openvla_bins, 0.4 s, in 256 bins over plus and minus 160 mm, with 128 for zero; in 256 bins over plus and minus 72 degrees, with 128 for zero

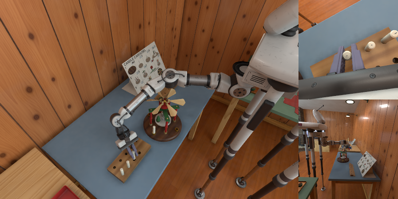R -82 305 951, 38 89 25, -77 46 -45, 14. Base. Camera 990, 0 -70 -72

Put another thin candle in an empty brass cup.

128 123 123 128 128 128 0 128 128 128
